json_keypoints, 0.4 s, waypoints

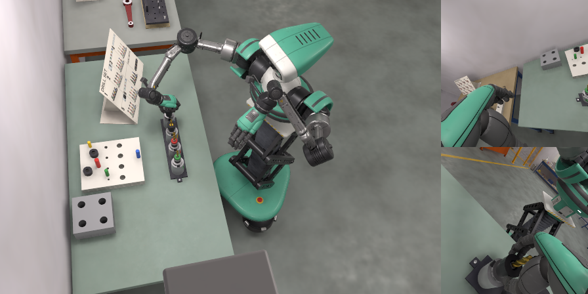R 410 -342 144, -1 -1 -100, -96 28 0, 35, tips 15 21 124, 24 71 126, 6 71 125, -10 43 56, -22 42 51. L 438 153 539, 0 0 -100, -100 0 0, 96, tips 15 12 123, 21 -106 124, 4 -106 125, -13 -107 122, -28 -104 102. Base. Camera 1145 668 1834, -40 -34 -85, -74 67 8
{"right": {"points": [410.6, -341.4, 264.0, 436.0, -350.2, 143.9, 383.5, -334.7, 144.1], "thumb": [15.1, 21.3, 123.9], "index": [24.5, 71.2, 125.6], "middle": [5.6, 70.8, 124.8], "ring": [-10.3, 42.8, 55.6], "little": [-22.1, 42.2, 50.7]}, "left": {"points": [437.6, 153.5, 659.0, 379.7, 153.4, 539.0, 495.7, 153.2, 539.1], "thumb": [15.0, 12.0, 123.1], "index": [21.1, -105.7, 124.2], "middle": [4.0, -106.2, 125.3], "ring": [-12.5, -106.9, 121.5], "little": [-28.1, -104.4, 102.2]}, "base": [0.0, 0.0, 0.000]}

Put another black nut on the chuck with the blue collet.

{"right": {"points": [410.0, -342.4, 262.9, 417.2, -361.6, 143.0, 402.4, -324.9, 142.8], "thumb": [16.9, 34.7, 121.3], "index": [23.2, 63.9, 124.2], "middle": [5.5, 64.9, 123.1], "ring": [-10.6, 42.3, 56.1], "little": [-21.6, 41.7, 51.1]}, "left": {"points": [437.5, 153.5, 659.2, 379.6, 153.3, 539.2, 495.6, 153.2, 539.3]}, "base": [0.1, 0.0, 0.000]}
